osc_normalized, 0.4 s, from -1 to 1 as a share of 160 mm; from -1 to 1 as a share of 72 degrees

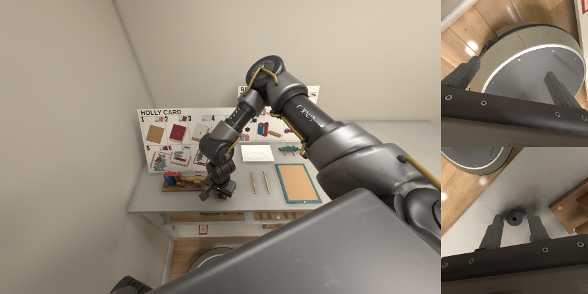R 367 -127 838, 0 0 -100, 76 64 0, 40. L 114 251 378, 12 -23 -97, 36 -89 26, 110. Head -22 49. Camera 123 -29 1446, 61 -25 -75, -37 -93 0

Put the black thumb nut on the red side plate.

[0.000, 0.002, 0.002, 0.000, 0.000, 0.000, 0.63, 0.000, 0.000, 0.000, 0.000, 0.000, 0.000, -1.00, 0.000, 0.000]
